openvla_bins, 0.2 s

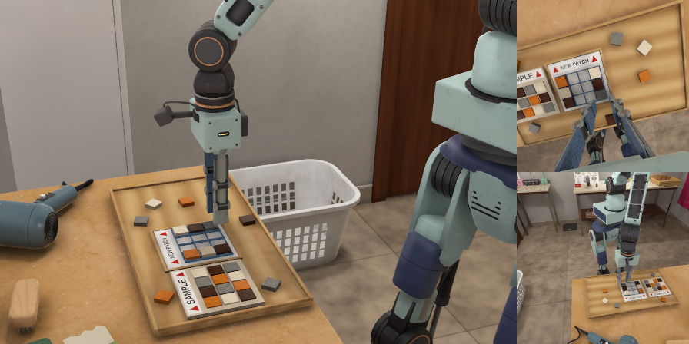R -70 58 1227, 0 90 44, -33 -42 85, 31. Base. Camera 653, 0 -90 -44

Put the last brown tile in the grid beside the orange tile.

148 123 136 128 124 127 57 128 128 128
